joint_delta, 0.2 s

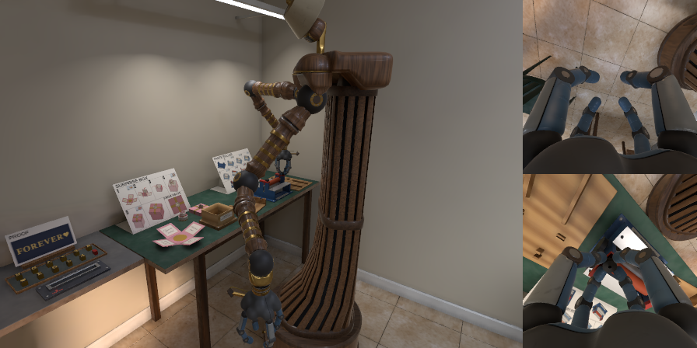R joints 38 97 145 116 -66 -38 144, 203 -648 155, 0 0 -100, 59 81 0, 25, tips 0 -22 178, 21 -1 178, 1 22 179, -23 0 179. L joints 15 41 101 81 -42 -76 13, 256 738 -2, 0 0 -100, 52 -86 0, 59, tips 0 40 179, 39 0 179, 0 -39 179, -39 0 179. Torso joints 575. Base. Camera 190 1549 826, 8 -95 -30, -100 -8 0

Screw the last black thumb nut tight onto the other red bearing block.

R499501500500497501502504t500498500i503500499m499502499r498499499 L500500500500500501500501t500500500i501500500m500500500r500500500 B500500500
